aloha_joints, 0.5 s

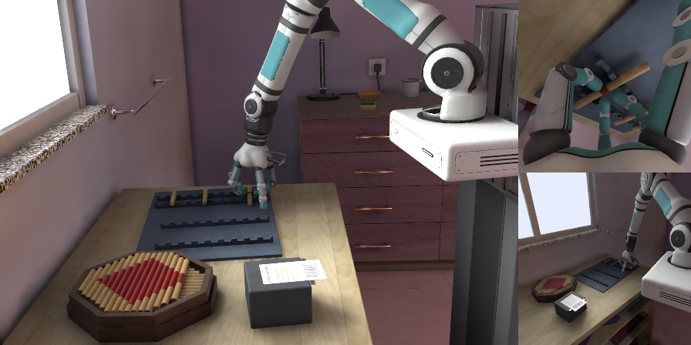R joints 36 42 111 16 18 -44, 496 -289 22, 17 -2 -98, 98 -11 18, 23, tips 0 -19 133, 112 -37 129, 11 16 133, -11 15 133, -112 -36 129. Torso joints 713. Base. Camera 649 1249 588, -11 -94 -31, -99 13 -4
[0.626, 0.739, 1.938, 0.272, 0.319, -0.765, 0.14, 0.000, -0.019, 0.133, 0.112, -0.037, 0.129, 0.011, 0.016, 0.133, -0.011, 0.015, 0.133, -0.112, -0.036, 0.129, 0.713, 0.000, 0.000, 0.000]

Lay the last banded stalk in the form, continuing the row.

[0.625, 0.742, 1.938, 0.274, 0.315, -0.767, 0.07, 0.000, -0.013, 0.133, 0.112, -0.037, 0.130, 0.007, 0.011, 0.133, -0.008, 0.011, 0.133, -0.113, -0.036, 0.130, 0.713, 0.000, 0.000, 0.000]
